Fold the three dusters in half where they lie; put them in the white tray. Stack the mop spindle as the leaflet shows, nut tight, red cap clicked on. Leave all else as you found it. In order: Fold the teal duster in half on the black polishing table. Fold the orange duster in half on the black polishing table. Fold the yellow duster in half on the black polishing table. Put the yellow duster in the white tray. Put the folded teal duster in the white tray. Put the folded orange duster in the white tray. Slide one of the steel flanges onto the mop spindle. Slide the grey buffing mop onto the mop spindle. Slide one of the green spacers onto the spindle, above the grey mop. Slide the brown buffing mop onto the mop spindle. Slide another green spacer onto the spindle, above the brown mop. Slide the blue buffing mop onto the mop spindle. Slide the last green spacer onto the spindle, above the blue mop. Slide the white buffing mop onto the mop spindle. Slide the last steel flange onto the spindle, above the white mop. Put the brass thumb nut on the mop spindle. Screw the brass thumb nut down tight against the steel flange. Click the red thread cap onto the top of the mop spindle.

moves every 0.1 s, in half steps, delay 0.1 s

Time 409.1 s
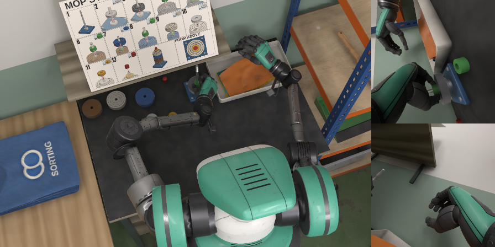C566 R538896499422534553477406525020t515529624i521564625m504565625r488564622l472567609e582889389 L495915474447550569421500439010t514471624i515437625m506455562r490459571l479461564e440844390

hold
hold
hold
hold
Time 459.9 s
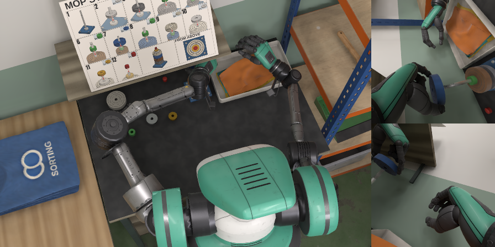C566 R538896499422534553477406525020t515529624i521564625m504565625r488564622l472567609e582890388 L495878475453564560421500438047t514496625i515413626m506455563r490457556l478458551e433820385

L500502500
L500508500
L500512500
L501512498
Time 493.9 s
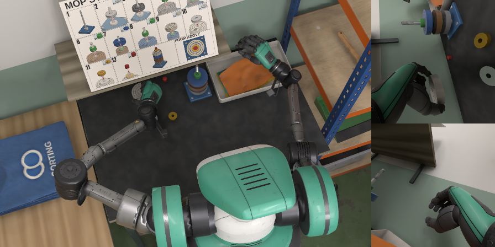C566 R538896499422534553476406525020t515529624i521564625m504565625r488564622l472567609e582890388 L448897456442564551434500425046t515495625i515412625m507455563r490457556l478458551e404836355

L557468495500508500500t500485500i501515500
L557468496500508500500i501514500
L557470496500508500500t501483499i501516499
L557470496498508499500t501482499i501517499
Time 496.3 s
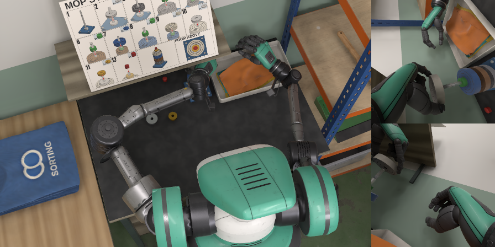C566 R538896499422534553477406525020t515529624i521564625m504565625r488564622l472567609e582889389 L495878474453564561421500439046t515495625i516412625m507455563r490457556l478458551e430828384

L498500499
L500506500
L501510498
L501512498
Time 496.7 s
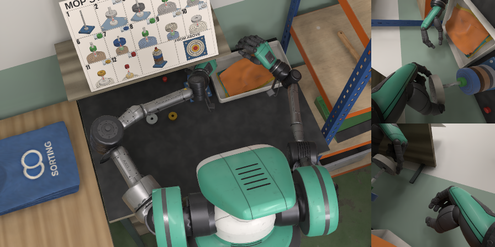C566 R538896499422534553477406525020t515529624i521564625m504565625r488564622l472567609e582889389 L495879474453564561421500439047t515495625i516412625m507455563r490457556l478458551e430828384

L500510500
L500510500
L500512500
L500512500
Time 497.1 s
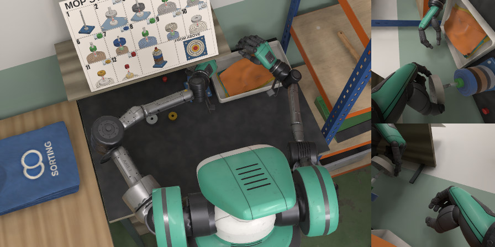C566 R538896499422534553477406525020t515529624i521564625m504565625r488564622l472567609e582889388 L495882474453564561421500439046t515495625i515412625m507455563r490457556l478458551e430830385

L500510500
L500510500
L501510498
L501506498
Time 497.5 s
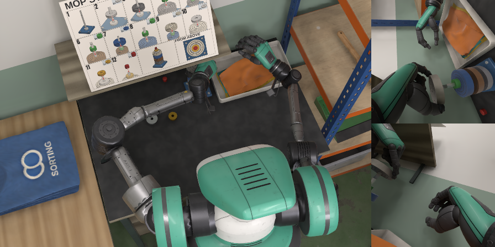C566 R538896499422534553477406525020t515529624i521564625m504565625r488564622l472567609e582889389 L495884474453564561421500439046t514495625i515412625m507455563r490457556l478458551e430831385

Lt502482499i500516499
hold
hold
L500508500501500502500t501484500i501516500
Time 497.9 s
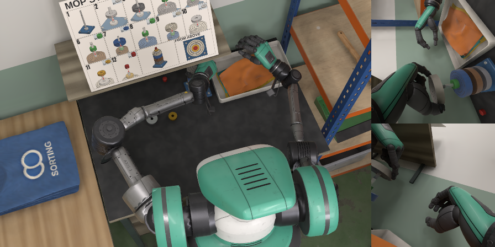C566 R538896499422534553476406525020t515529624i521564625m504565625r488564622l472567609e582889389 L495884474453564561421500439046t516495625i514411625m507455563r490457556l478458551e430831385

L500518500503500503500t500486500i501514500
L501524498503500503500t500487500i501513501
L501524498503500503500t500486499i501515500
L501526498t501484500i502517500
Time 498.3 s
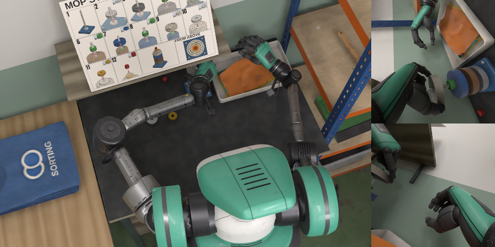C566 R538896499422534553476406525020t515529624i521564625m504565625r488564622l472567609e582889389 L495889474452561562421500439047t515495625i515411626m507455563r490457556l478458551e431834386

L500526500t501483499i502518499
L500518500
hold
hold
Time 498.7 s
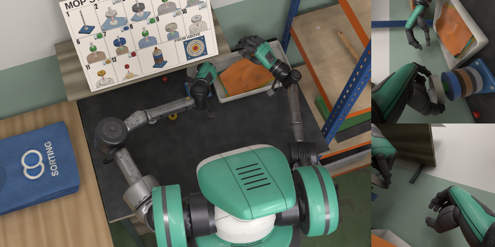C566 R538896499422534553477406525020t515529624i521564625m504565625r488564622l472567609e582889388 L495893474451561562421500439046t515495624i516412625m507455563r490457556l478458551e431836386

Li500516500
Lt500484500i500515500
L501504498e500496500
L500508500i501517500e502498501
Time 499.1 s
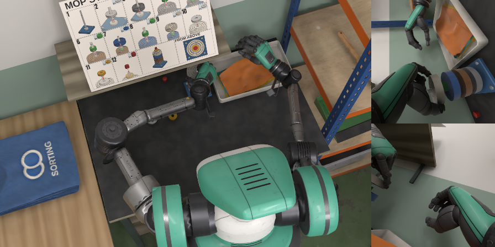C566 R538896499422534553477406525020t515529624i521564625m504565625r488564622l472567609e582889389 L495893474451561562421500439046t515495625i515411626m507455563r490457556l478458551e431836386

L500508500t501483499i502518499
L500508500
L499510498
L499510498
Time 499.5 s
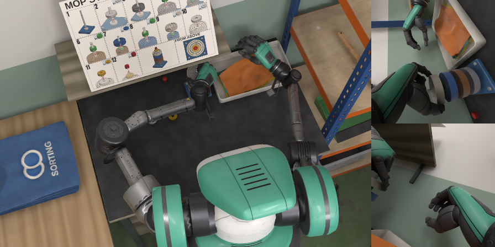C566 R538896499422534553477406525020t515529624i521564625m504565625r488564622l472567609e582889389 L495895474451561563421500439046t515495624i515412625m507455563r490457556l478458551e431837386

L500500500
L500498500t502485500i501516500
hold
hold
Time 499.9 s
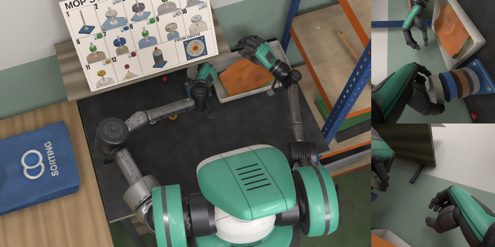C566 R538896499422534553477406525020t515529624i521564625m504565625r488564622l472567609e582889389 L495895474451561562421500439047t515495624i515412625m507455563r490457556l478458551e431837386

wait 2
Li501515500
Lt500493500i500507500
Lt500501500i500499500
hold
Lt500502500i500499500
Lt500502500i500498500
Lt500503500i500497500
Lt500506500i500494500m500501505r500500503l500501501
Lm500501506r500503506l501502505
Lm500500506r500501504l500501504
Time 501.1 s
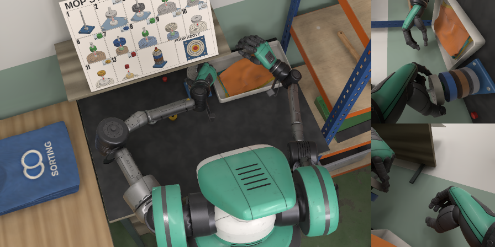C566 R538896499422534553477406525020t515529624i521564625m504565625r488564622l472567609e582889389 L495895474451561562421500439058t515503624i515404625m507456567r490458559l478460553e431837386

Lm500500506r500502505l501502504
Lm500501505r500501505l501502503
Lr500502503l501501503
Lm500500502r500500502
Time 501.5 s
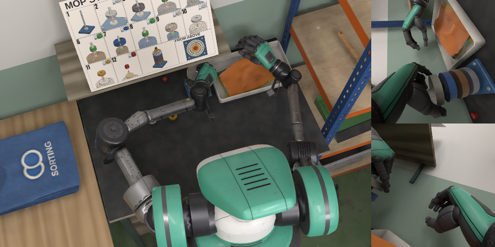C566 R538896499422534553477406525020t515529624i521564625m504565625r488564622l472567609e582889389 L495895474451561562421500439059t515504624i515403625m507457573r490460565l479462558e431837386

hold
L506498491l500500501
L516494477
L523492467
L524490465
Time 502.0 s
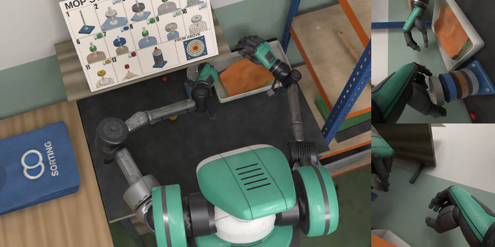C566 R538896499422534553476406525020t515529624i521564625m504565625r488564622l472567609e582889389 L497895471451561562421500439059t515504624i515403625m507456574r490460566l479462559e432837386

L521490466
L519488466
L513490474
L506494487
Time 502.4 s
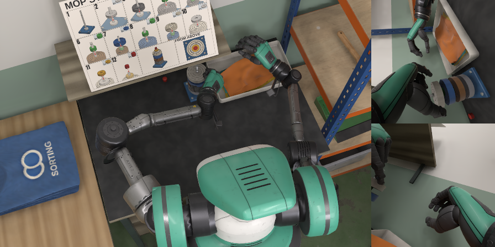C566 R538896499422534553477406525020t515529624i521564625m504565625r488564622l472567609e582889389 L502892463452561563421500439059t515504624i515403625m507456574r490460566l479462559e432836386

hold
hold
hold
hold
L496496484t500497500i500504500
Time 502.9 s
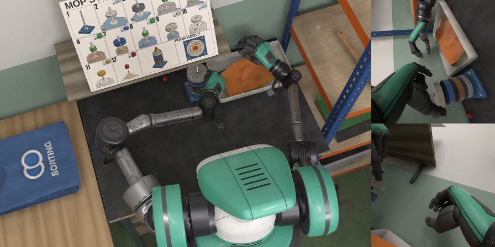C566 R538896499422534553477406525020t515529624i521564625m504565625r488564622l472567609e582889389 L502892463451561562421500439059t515504624i515403625m507456574r490460566l479462559e432836386

L488494468t500491500i500509500e481490487
L479494461t500488500i500511500
L474496464t500497500i500503500
L466502470t501492500i501509500m500500498r500500499l500499499
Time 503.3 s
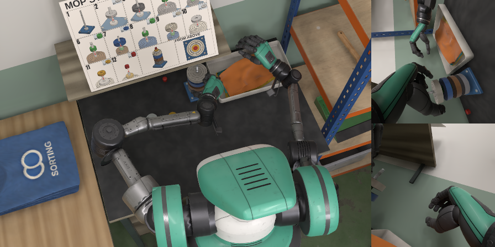C566 R538896499422534553477406525020t515529624i521564625m504565625r488564622l472567609e582889389 L499891456452561563421500439044t515494625i515413625m507456574r490460566l479462559e426835383

L459506477t500497500i500503500m499500500r500500501l500499501
L452512477499500498500t500495500i500505500r499500500l500499500
L448516476t499500500i500498500m500500501r500500501l500500501e459502460
L444520477498500499500t500501500
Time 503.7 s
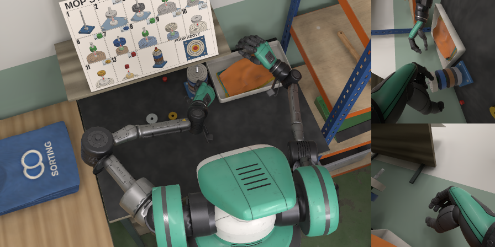C566 R538896499422534553477406525020t515529624i521564625m504565625r488564622l472567609e582889389 L490893451452562562421501439037t515490625i515418625m506456574r490460566l478460559e418836375

L442526476496500499500i500498500
L440530478
L441530480499498498500
L443530481
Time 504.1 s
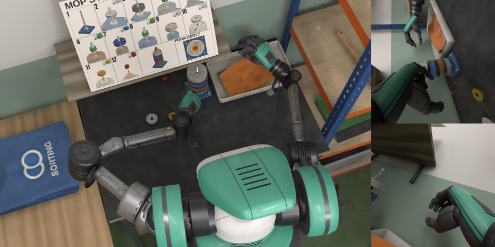C566 R538896499422534553477406525020t515529624i521564625m504565625r488564622l472567609e582889389 L478899446453564561421500439040t515491625i515416625m506456574r490460566l478461560e409838364

L445532481
L448534486e478506459
L450536487
L453538490
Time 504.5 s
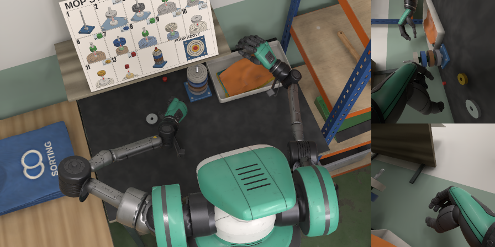C566 R538896499422534553477406525020t515529624i521564625m504565625r488564622l472567609e582889389 L466906442453564561421501439040t515491625i515416625m506456574r490460566l478461560e404841355

L455538490
L458536493
L462536494
L468534496
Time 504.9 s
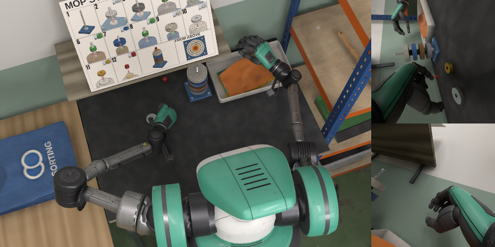C566 R538896499422534553476406525020t515529624i521564625m504565625r488564622l472567609e582889389 L457914441453564561421501439040t515491625i515416625m506456574r490460566l478461560e402843348

L474528497
L484516498
hold
L500500500
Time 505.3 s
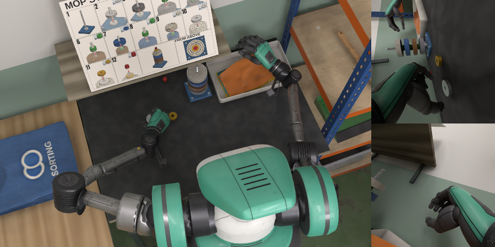C566 R538896499422534553476406525020t515529624i521564625m504565625r488564622l472567609e582889389 L452919440453564561421501439040t515491625i515416625m506456574r490460566l478461560e401845347

hold
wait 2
L499506504499500502500
L498514508
L495520509
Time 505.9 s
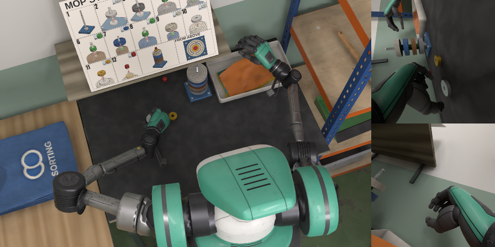C566 R538896499422534553477406525020t515529624i521564625m504565625r488564622l472567609e582889389 L452921441453564560421500439040t515491625i515416625m506456574r490460566l478461560e402845348

L496520507
L497520505
L499518502
L499510502
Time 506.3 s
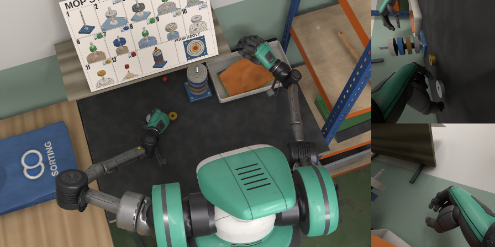C566 R538896499422534553476406525020t515529624i521564625m504565625r488564622l472567609e582889389 L451925442453564560421500439040t515491625i515416625m506456574r490460566l478461560e403847350

L500504500
hold
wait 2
L500502500
L498504499
